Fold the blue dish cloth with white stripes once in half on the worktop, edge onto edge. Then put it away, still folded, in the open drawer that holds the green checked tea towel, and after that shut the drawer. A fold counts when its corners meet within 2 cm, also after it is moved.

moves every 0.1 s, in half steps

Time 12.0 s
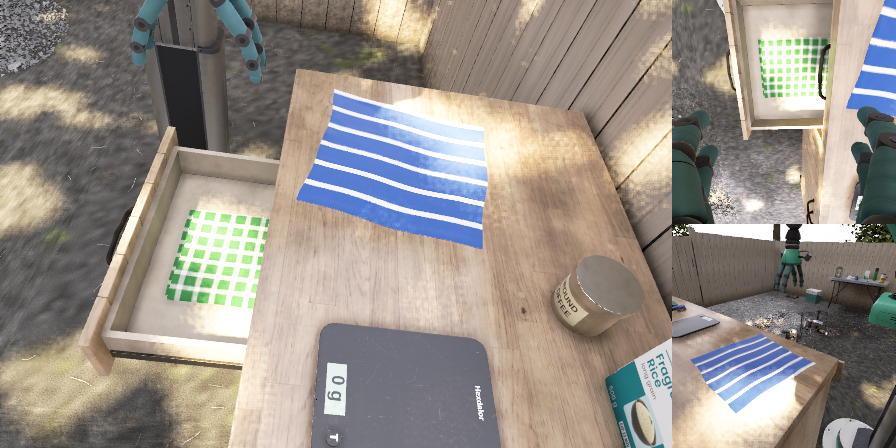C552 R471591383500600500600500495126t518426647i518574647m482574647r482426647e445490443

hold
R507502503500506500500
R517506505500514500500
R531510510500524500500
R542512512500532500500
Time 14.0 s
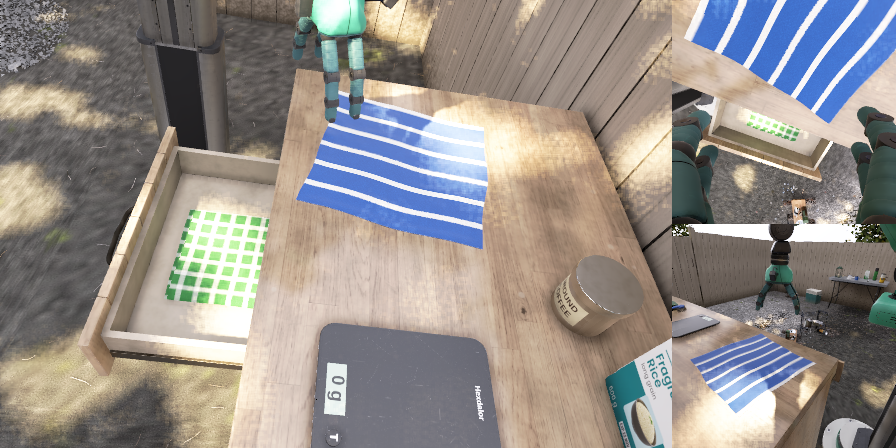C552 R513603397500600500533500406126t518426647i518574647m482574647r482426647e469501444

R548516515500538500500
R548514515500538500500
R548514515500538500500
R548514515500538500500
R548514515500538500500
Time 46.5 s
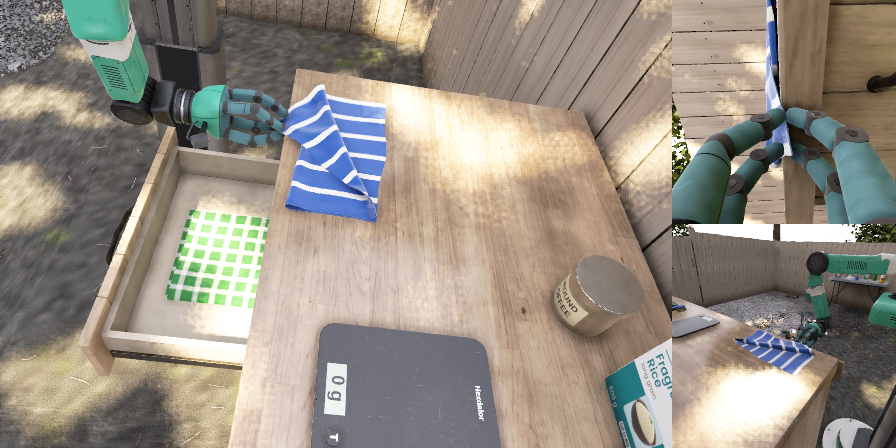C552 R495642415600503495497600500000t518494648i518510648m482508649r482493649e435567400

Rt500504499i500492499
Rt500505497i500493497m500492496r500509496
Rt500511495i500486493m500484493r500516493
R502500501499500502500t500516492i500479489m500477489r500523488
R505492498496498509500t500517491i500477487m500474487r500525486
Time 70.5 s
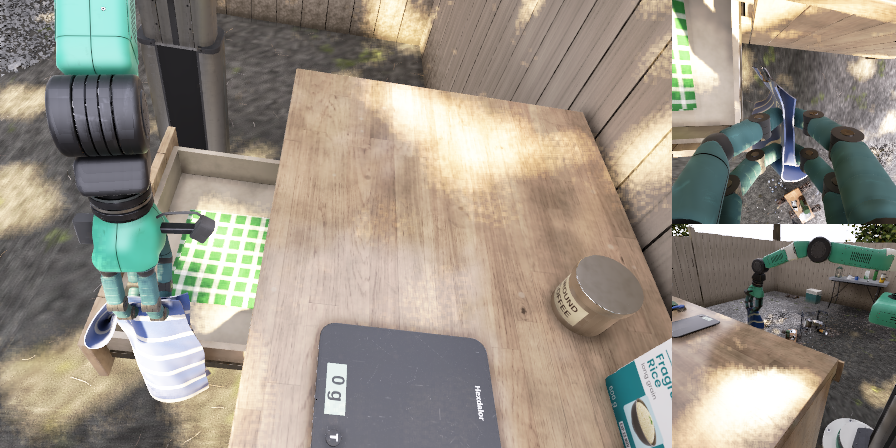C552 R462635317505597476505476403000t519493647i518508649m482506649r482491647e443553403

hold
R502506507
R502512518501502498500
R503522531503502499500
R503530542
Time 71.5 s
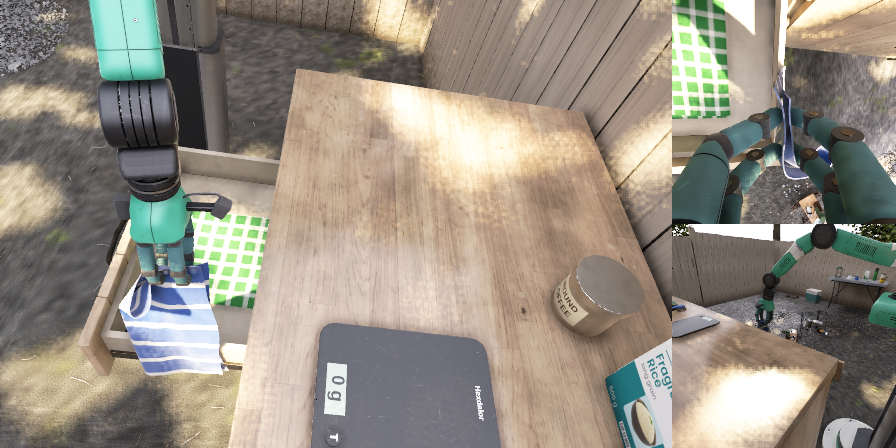C552 R464650338506598480505479402000t519493647i518508649m482506649r482491647e445540407

R507552576
R507554576504502501500
R506552573504502500500
R505552575499502497500
R505550575493504495500
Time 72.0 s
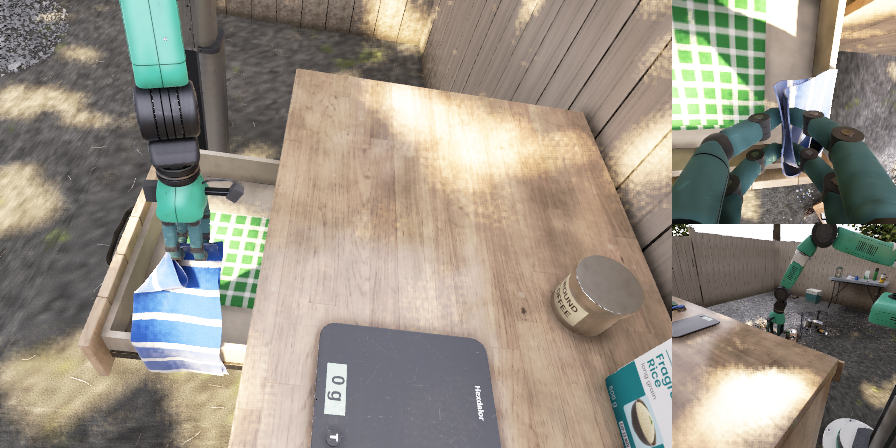C552 R465665360506598481503481402000t519493647i518508649m482506649r482491647e449539408

R507546580490504494500
R508544578488504493500
R507542576488502493500
R508542578488502491500
R508540578488504491500
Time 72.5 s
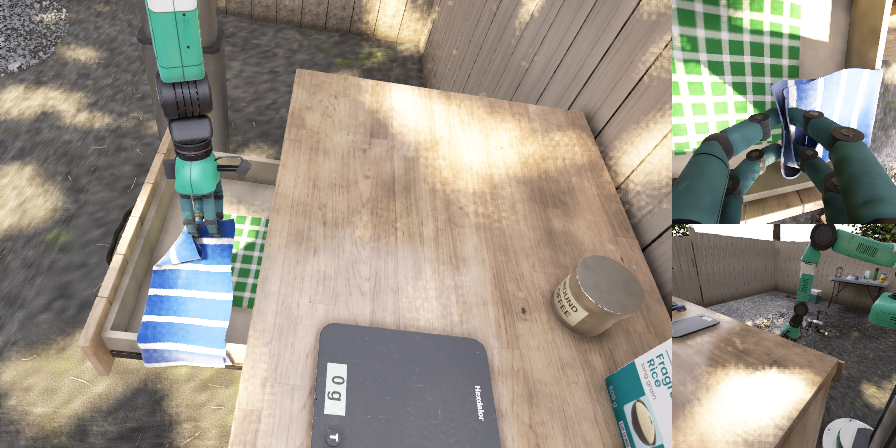C552 R467677380512595470498470405000t519493647i518508649m482506649r482491647e455542409

R508540578488504491500
R508542578488504491500
R509542576488502491500
R509540575487504499500
R510536568486506508500
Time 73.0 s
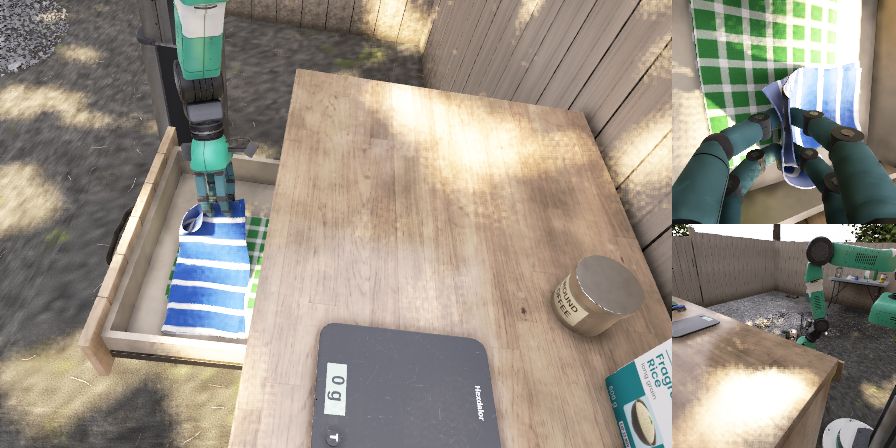C552 R469687400515590460493460409000t519493647i518508649m482506649r482491647e466555411

R509532559487506512500
R505528552488506515500
R505526547490506515500
R506524545492504514500
R505524541495504513500
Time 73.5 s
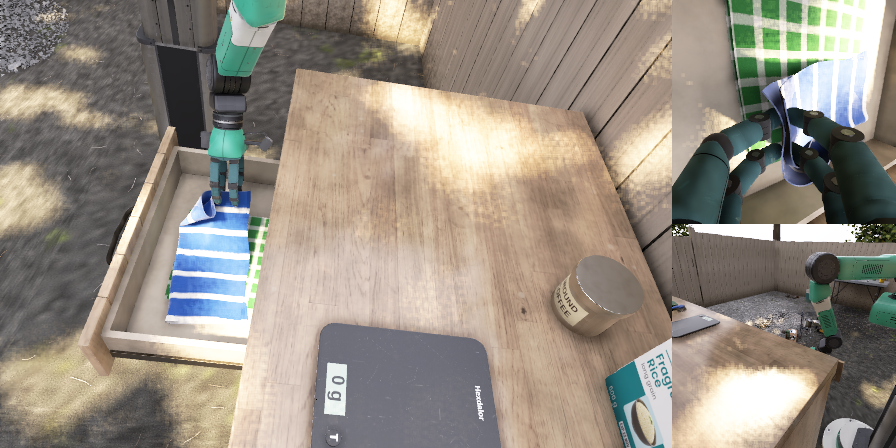C552 R471694412503587451494451413000t519493647i518508649m482506649r482491647e486568423

R504526534497504512500
R504526523
R503524514
R500524504
R500524500
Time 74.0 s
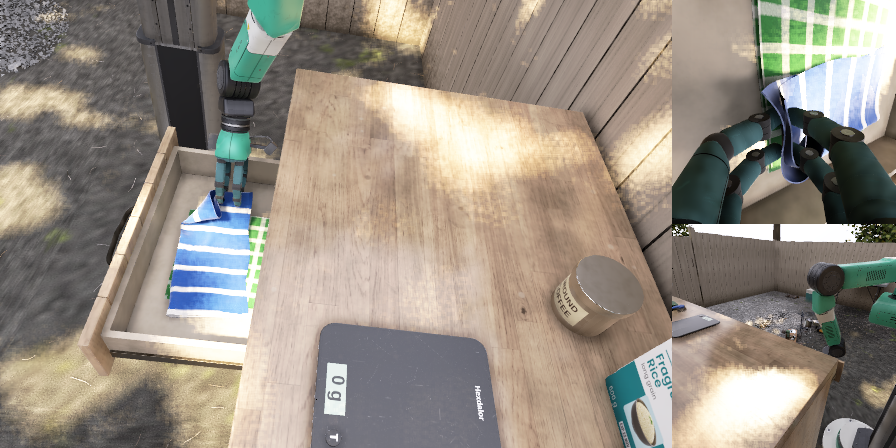C552 R471701417497587450495450414000t519493647i518508649m482506649r482491647e492575430

R499524497
R499522497
hold
R501504498
hold
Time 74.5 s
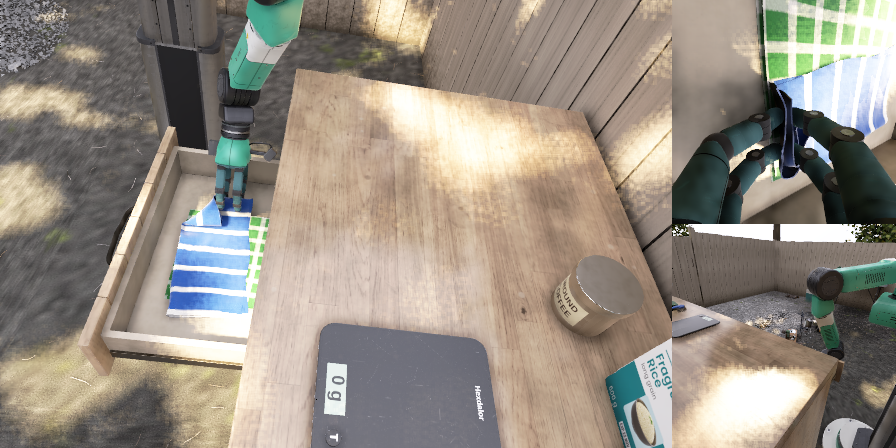C552 R471704417497587450495450413000t519493647i518508649m482506649r482491647e492579430

hold
hold
hold
Rt499513494i500478489m500480489r500518491
Rt499500497i500494494m500496494r500504496
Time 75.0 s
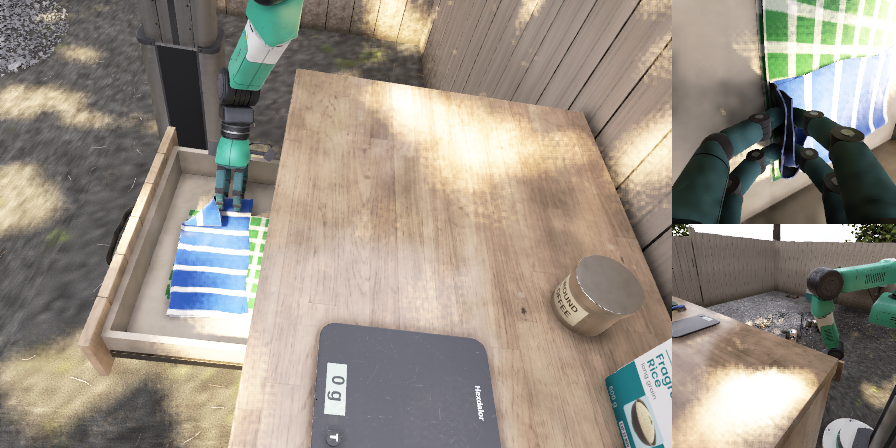C552 R471704417497587450495450413000t519493647i518508649m482506649r482491647e492579430

Rt499489499i500509497m500511498r500491499
Rt500486500i500513498m500514499r500487500
Rt500486501i500515500m500516500r500485501
Rt500494500i500508501m500509500r500492501
Rt500499500m500503500r500498500
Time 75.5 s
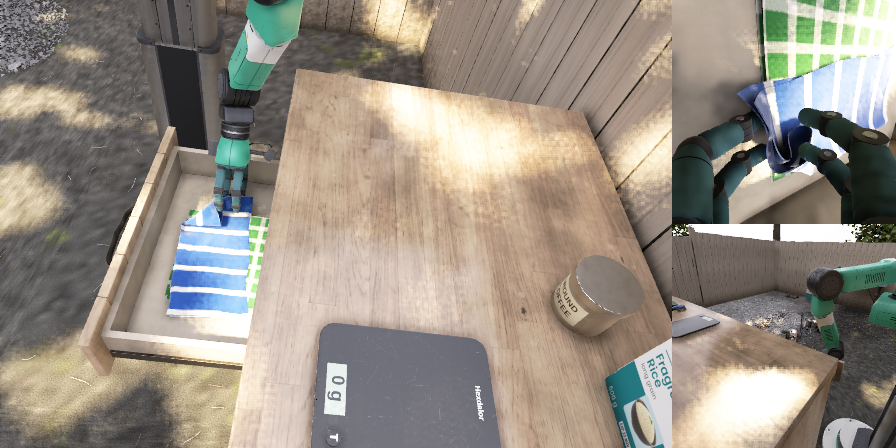C552 R471704417497587450495450413027t518478647i518521646m482522646r482478646e492579430

Rt500499500i500502500m500502500r500499500
R500496504
R500492511
R502486518
R500482522
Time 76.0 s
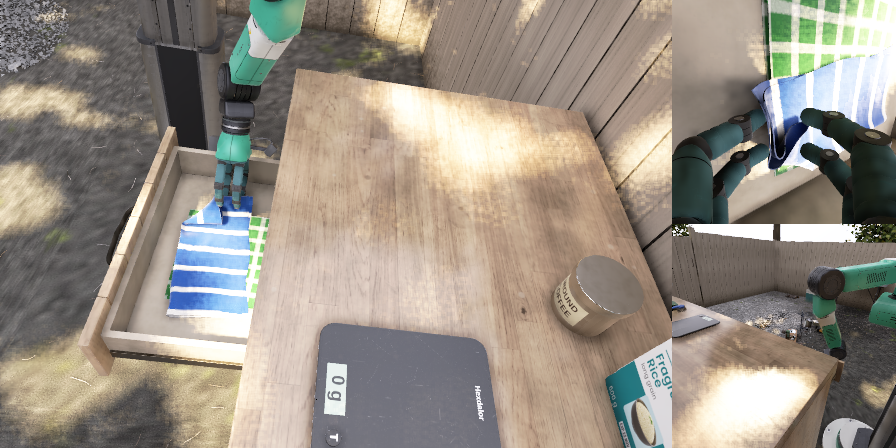C552 R471702419497587450495450413030t518477647i518523646m482523646r482477646e493578431

R500478522
R500476517
R497470512508498497500
R495462507516496491500
R491452501522496487500
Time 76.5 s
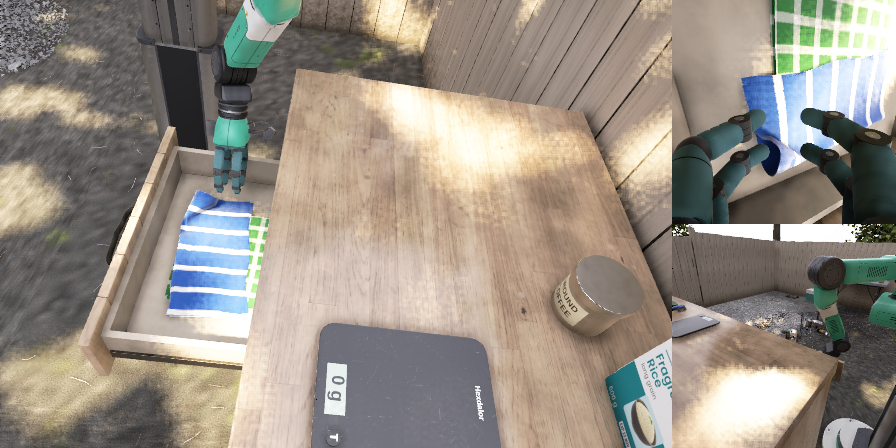C552 R471695423500589455495455411030t518477647i518523646m482523646r482477646e493570430

R489444496526496484500
R490444494524496484500
R491452494520498487500
R493464497517498490500
R494474498514498492500
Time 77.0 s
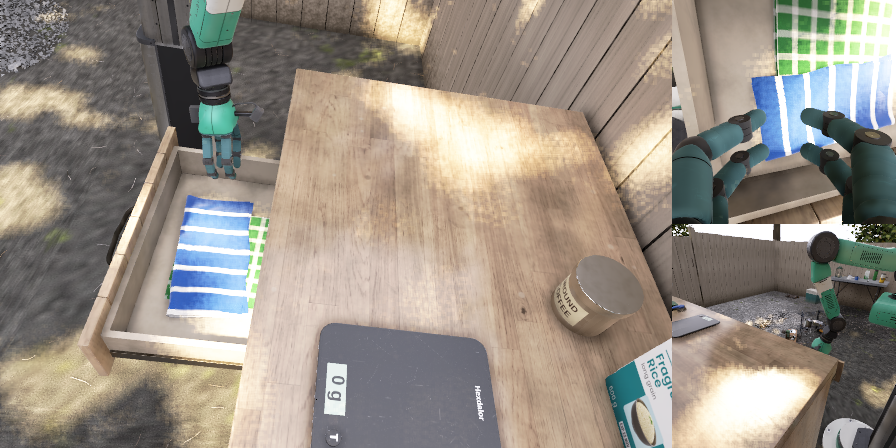C552 R469682423513596474493475403030t518477647i518523646m482523646r482477646e476552417

R496484499
hold
hold
hold
R489500500502500501500
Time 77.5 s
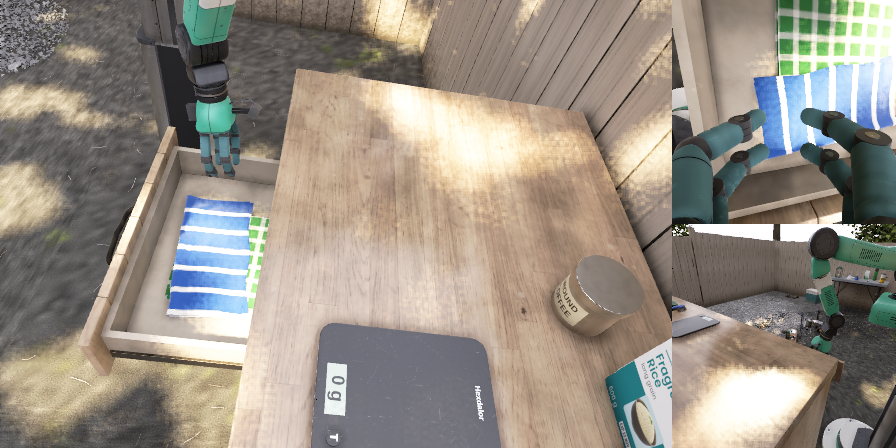C552 R468681422514596476493477403030t518477647i518523646m482523646r482477646e473549416

R475500503503500503500
R455500506502500505500
R439500506504500506500
R429500506506500507500
R426500507506500507500
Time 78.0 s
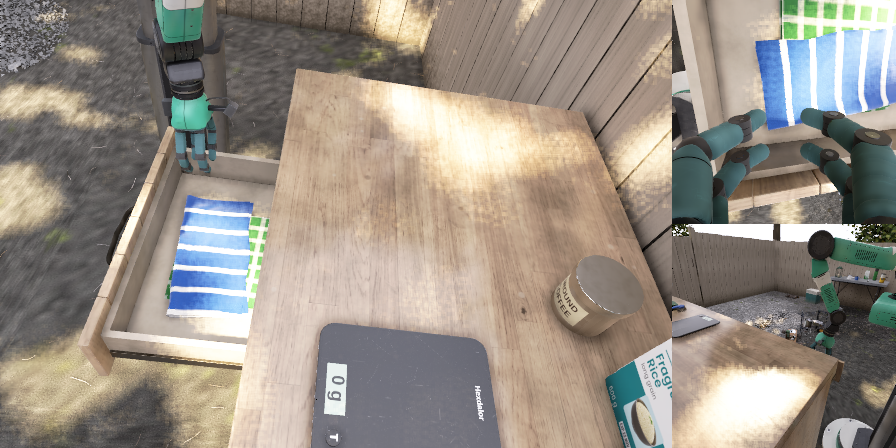C552 R454681424510598480494481402030t518477647i518523646m482523646r482477646e461550410

R431500505506500491500
R438500504506498474500
R439500502508496464500
R441502503508496462500
R444502501508496462500
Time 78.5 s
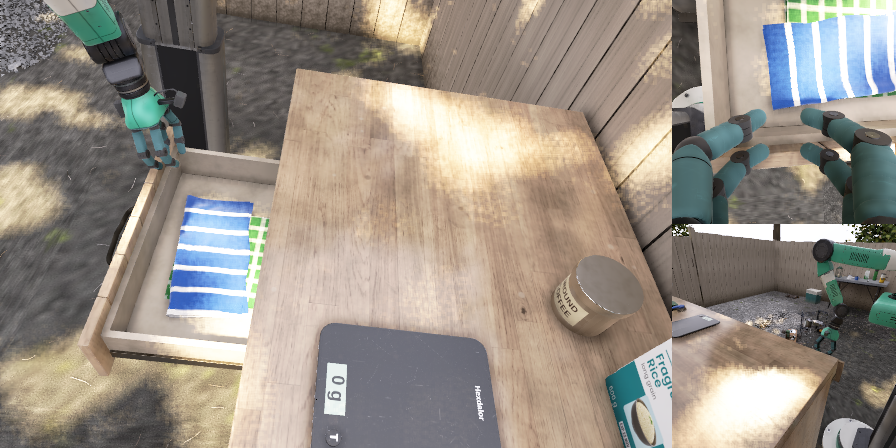C552 R438681425534593487493489401030t518477647i518523646m482523646r482477646e420554400

R444500501506496462500
R444502501506496464500
R447502503507496466500
R452508502507496466500
R454514501508496464500
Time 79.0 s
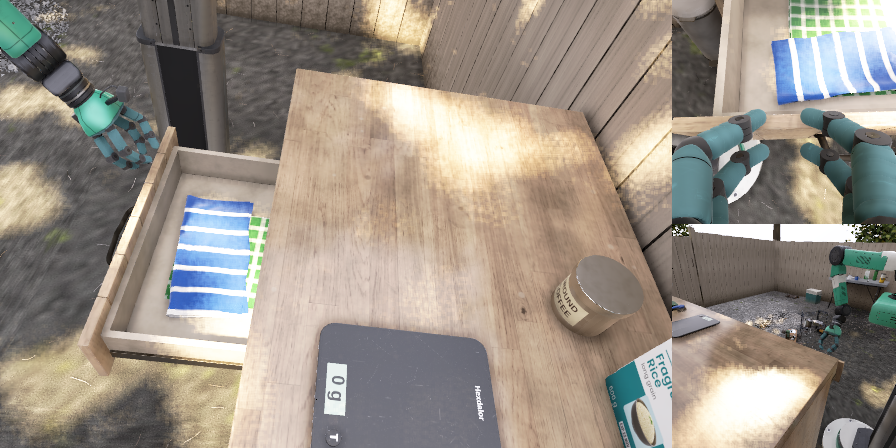C552 R425682425562578494493497400030t518477647i518523646m482523646r482477646e379559409

R459524505505496465500
R463534507502496468500
R470554510500498468500
R474574511501498466500
R489574511500500468500
